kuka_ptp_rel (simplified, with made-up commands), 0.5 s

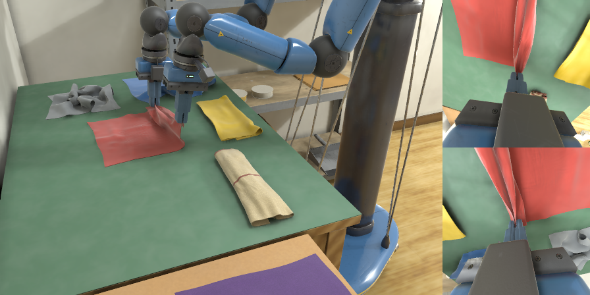R joints -12 19 86 -1 -98 -78, 560 -116 838, 10 0 -99, 99 0 10, 4. L joints -15 15 99 -3 -104 -77, 542 108 886, 18 1 -98, -98 1 -18, 2. Torso joints 687. Base. Camera 767 962 1312, -31 -81 -50, -93 36 -2

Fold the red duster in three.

R: PTP_REL {A1 -0.06, A2 -0.49, A3 -1.37, A4 0.52, A5 -0.46, A6 0.16}
R: GRIP(0.0)
L: PTP_REL {A1 -0.46, A2 -4.09, A3 -0.51, A4 1.15, A5 0.81, A6 1.07}
L: GRIP(0.0)
